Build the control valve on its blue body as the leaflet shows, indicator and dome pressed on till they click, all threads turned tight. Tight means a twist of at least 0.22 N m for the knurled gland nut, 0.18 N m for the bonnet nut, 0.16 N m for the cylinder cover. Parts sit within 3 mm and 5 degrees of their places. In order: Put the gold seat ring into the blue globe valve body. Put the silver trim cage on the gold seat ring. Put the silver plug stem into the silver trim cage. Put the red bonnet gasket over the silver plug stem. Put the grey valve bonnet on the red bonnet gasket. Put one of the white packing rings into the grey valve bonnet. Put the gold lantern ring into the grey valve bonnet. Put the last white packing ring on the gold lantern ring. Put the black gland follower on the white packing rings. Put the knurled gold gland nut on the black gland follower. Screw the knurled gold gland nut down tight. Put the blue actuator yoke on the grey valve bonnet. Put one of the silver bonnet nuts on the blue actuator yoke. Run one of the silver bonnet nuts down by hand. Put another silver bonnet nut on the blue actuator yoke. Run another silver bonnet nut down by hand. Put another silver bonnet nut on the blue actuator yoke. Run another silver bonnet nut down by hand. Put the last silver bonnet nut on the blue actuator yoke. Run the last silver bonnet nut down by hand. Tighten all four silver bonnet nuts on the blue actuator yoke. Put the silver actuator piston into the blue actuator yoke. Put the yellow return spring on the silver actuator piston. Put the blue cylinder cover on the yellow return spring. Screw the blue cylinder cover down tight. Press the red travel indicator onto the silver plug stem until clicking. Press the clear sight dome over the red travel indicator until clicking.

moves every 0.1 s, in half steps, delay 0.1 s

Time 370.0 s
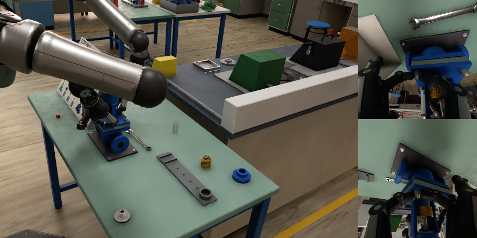C531 R443663512519587546407500538010t500486629i523579644m500514632r477577645e486585431 L449664539461591487533501406010t500515629i523422645m500487632r477413641e415553562

Rt500496499m500503499 Lt500504499m500497499r500500501
Rt500492500i500511494m500506499r500511494 Lt500507500i500489494m500493499r500493496
Ri500514492m500506499r500517491 Li500484490r500489492
Rt500496501i500514492m500503500r500515492 Lt500503501i500483489m500496500r500491494
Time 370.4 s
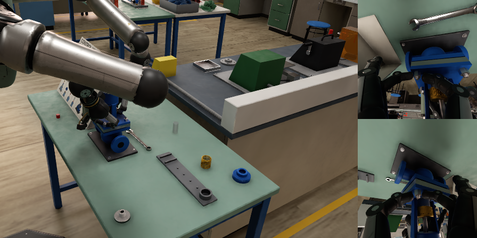C531 R443663512519587546407500538018t500482628i523583642m500517631r477581643e486585431 L449664539461591487533500406018t500519628i523417643m500483631r477411640e415553562

Ri500512492r500513492 Li500487491m500499500r500492494
Ri500509493m500499500r500511492 Li500491493m500501500r500494495
Ri500508494 Li500493495r500494495
Ri500506495r500505495 Lt500499500i500495496
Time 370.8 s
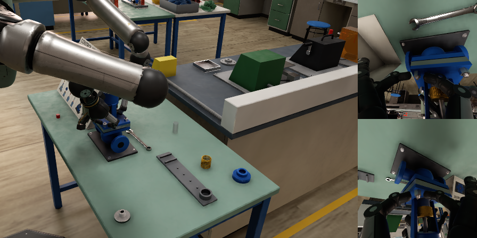C531 R443663512519587546407500538022t500479629i523597633m500519631r477599633e486585431 L449664539461591487533500406022t500521629i523402632m500481631r477401632e415553562

Ri500504497
Rr500503497
Rr500502498 Li500498498
R498498500500490500500e503490482 L498494496
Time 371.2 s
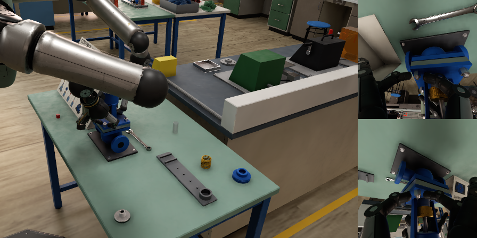C531 R443663512519587546407500538022t500479629i523602629m500519631r477599633e486585431 L449664539461591487533500406021t500520629i523400631m500482631r477398630e415553562

R498498500500468500500e508478448 L502486492500494498500
R500494500500448500500 L507480486500486498500
R500494500500436502500r500503498 L507482484500470500500
R500496500500432502500 L507490484500454500500
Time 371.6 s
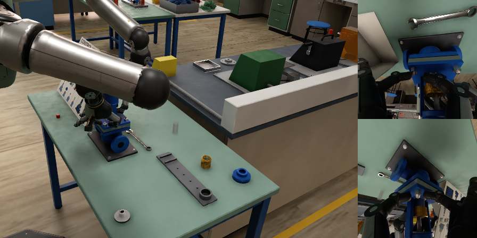C531 R443663512506587549401501511022t500479629i523602629m500519631r477598633e487582422 L450661536463592484540500409021t500520629i523399631m500481631r477398630e414552563

R500498502500432502500r500504496 L504496490498442500500r500499499
R498498502500436502500r500503497e505476488 L498498494498436500500m500505498
R498500500500444500500 L494502496498432498500m500507497
R498500500502456500500 L494502498498432498500m500507498
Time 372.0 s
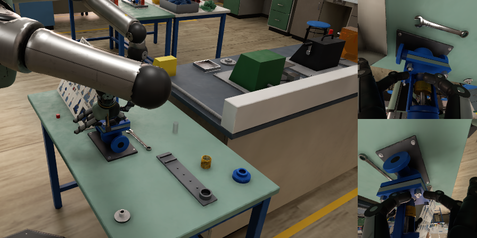C531 R442663512481587546408500462022t500479629i523602629m500519631r477602630e488577415 L452660535473591469576501435023t500520629i523399631m500479631r477398630e408556574

R498500500500470500500 L492500508500438500500m500502499
R500498500500482500500 L487502513500446500500m500500501
L485508515500462498500m500499501
R498498500500498500500 L487512513498478498500
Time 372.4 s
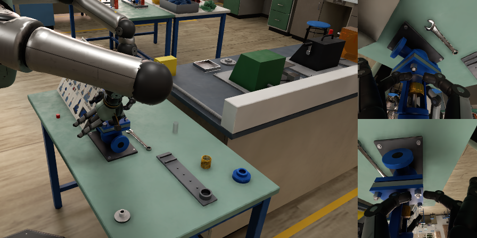C531 R442663512472587542417500444022t500479629i523602629m500519631r477602629e488575416 L450661537489592461597500474019t500520629i523399631m500483630r477398630e395563588

L492512508498490500500m500499500
L496510504
hold
hold
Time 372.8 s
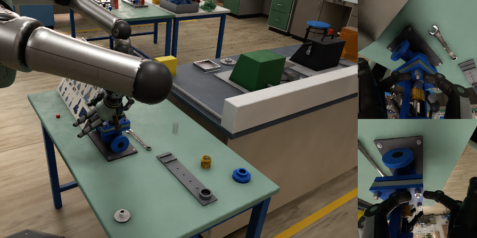C531 R442663512472587541417500444022t500479629i523602629m500519631r477602629e488575416 L449663538492591460598500481020t500520629i523399631m500482631r477398630e391565591

hold
R496500498t500501500m500499500 L498500500494500502500t500499500i500499499m500501500r500499499
R496502496t500505500m500495500 L500502502488500501500t500495500m500505500
L500502502490500502500
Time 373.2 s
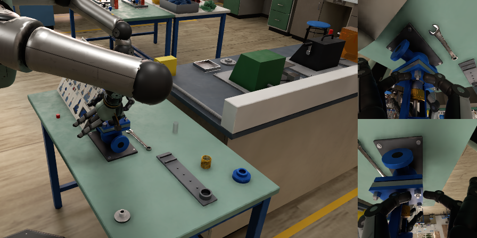C531 R442663512472587541417500444021t500480629i523602629m500518631r477602629e488575416 L449664538491590457598500481020t500520629i523399631m500482631r477398630e391566591

R498500498m500495500 Li500498498m500505500
Rt500504500m500495500 Lt500497500m500505500
Rm500495500 Lt500502500m500502500
Rt500503500m500498500 Lt500493496i500499499m500514492r500501500
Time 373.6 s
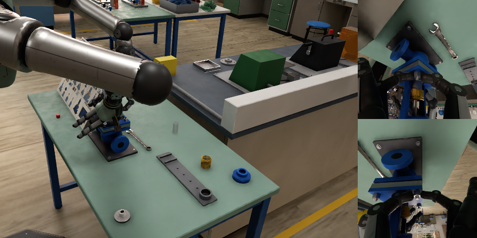C531 R442663512472587542417500444011t500484629i523602629m500513631r477602629e488575415 L449664539491588454598500481010t500515629i523400631m500487631r477399631e390567591

Rt500507495i500498502m500486491r500498502 Lt500484489i500502501m500526480r500503502
Rt500516488i500494505m500473478r500494505 Lt500481486i500505504m500530474r500506505
Rt500519484m500469472 Lt500480485i500506505m500531472r500506504
Rt500516488i500494505m500473478r500494505 Lt500483488i500506504m500528477r500505504
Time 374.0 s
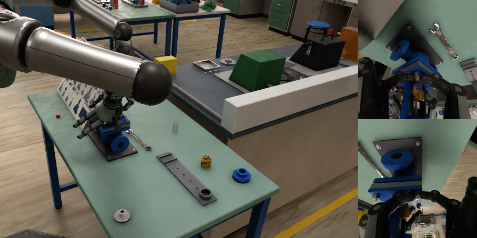C531 R442663512472587541417500444008t500486628i523599632m500511630r477599632e488575415 L449664538491588454598500481007t500514627i523406636m500489629r477406636e390567591

Rt500516490i500494505m500473481r500494505 Lt500485490i500504503m500526480r500504503
Rt500518488i500493505m500470477r500493505 Lt500483488m500529476
Rt500519486i500493505m500468472r500493505 Li500504503r500501500
Rt500522483i500494504m500466467r500493504 Lt500486490m500525481r500503502
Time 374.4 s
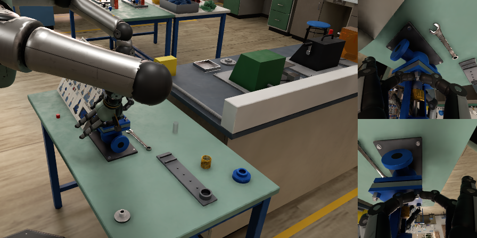C531 R442663511472587541417500444007t500486628i523592638m500511631r477592638e488575415 L449664538491589454598500481007t500514627i523410639m500488630r477411640e390567591

Ri500494504m500465465r500493504 Lt500489493i500504502m500521486r500503502
R498500500498504500500t500522482r500494504 Lt500490493i500501501m500520486r500505503
R498500500500518500500r500493503 Lt500487491i500499499m500523483r500501500
R498500500500532500500 Lt500485489i500501500m500526479r500498499
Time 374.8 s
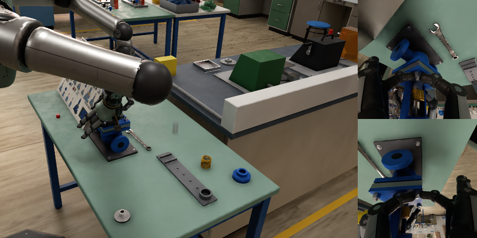C531 R442663511473587542416500446007t500487628i523586642m500511631r477585642e488575416 L449664538491588454598500481007t500514627i523414642m500488630r477415643e390567591

R498500500500538500500r500498501 Lt500483487i500501500m500529475r500499499
R498500500500540500500r500497501 Lt500481485i500502501m500531472r500502501
R498500502500540500500t500523481e500508502 Lt500480484i500504502m500532470r500501500
R498500502500538500500 Lt500477483m500535468r500502501
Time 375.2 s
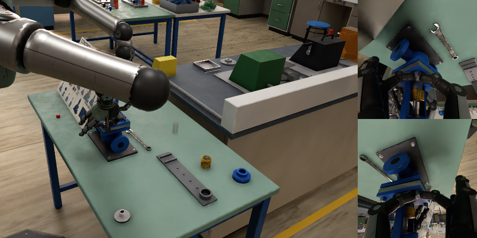C531 R442663511484587547406500467008t500486629i523585642m500512631r477581644e487578413 L449664538491589454598500481007t500513627i523415642m500488630r477415642e390567591

R500500504500524500500 Lr500502501
R500500504500510500500
Lt500479484i500503501m500534469r500503501
Lt500482487i500503501m500531475r500503501
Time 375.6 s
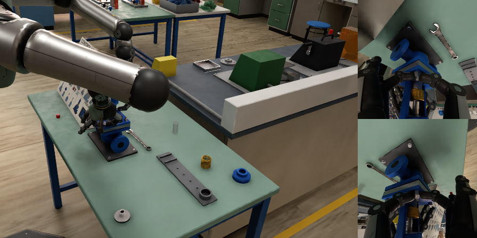C531 R442663511492587549401500483008t500486629i523585642m500512631r477578645e487579414 L449664539491589454598500481007t500513628i523419644m500488630r477417643e391567591

L498500500500502498500t500480485i500503501m500533471
L498500500500512498500t500478483i500502501m500535467r500503501
L498500500500522500500t500478482r500503501
L498500500500526500500
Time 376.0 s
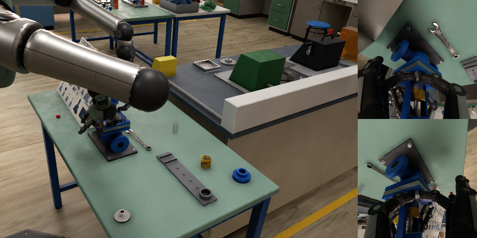C531 R442663511492587549401500484008t500486629i523585642m500512631r477578645e487579414 L449664539488589455597500475007t500513628i523422645m500488630r477421645e392567590

L498500500500526500500
L498500500500516500500
hold
hold
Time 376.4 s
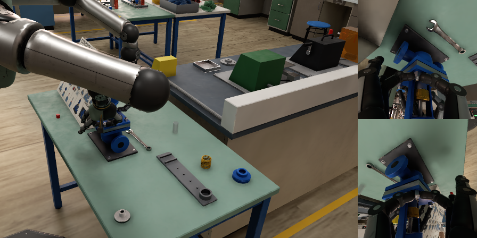C531 R442663511492587549401500484008t500486629i523585642m500512631r477578645e487579414 L449664538481588457592501461007t500513628i523423646m500488630r477423645e397564586

L498498500500516498500
L498498500500532498500
L498498500500538500500
Rt500524479m500464466 L498498500500534500500
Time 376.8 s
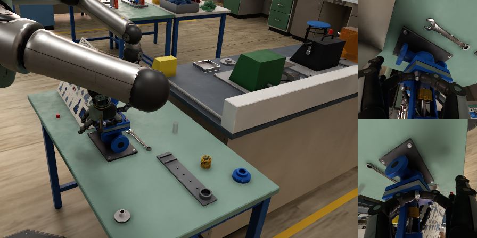C531 R442663511492587549401500484008t500486629i523585642m500512631r477578645e487579414 L449664539475589461585500447007t500513628i523423646m500488630r477423645e401563582

L498498500500522498500
hold
hold
L498498500498514500500
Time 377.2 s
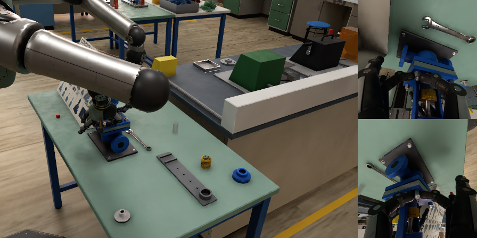C531 R442663511492587549401500484008t500486629i523585642m500512631r477578645e487579414 L449664539471589465578500437007t500513628i523423646m500488630r477423645e405561577

L498498500498530500500
L498498500500536500500
L498498500500536500500
L498498500500536498500
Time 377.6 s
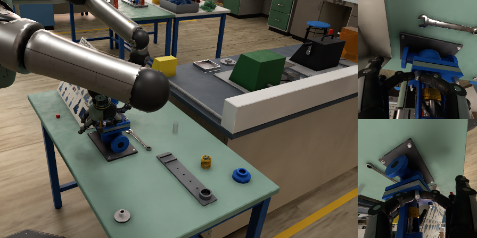C531 R442663511492587549401500484008t500486629i523585642m500512631r477578645e487579414 L449664539464588470566501424007t500513628i523423646m500488631r477423645e410559570

L498498500500534498500
L498498502500520500500m500536465
L498498502500508500500
hold
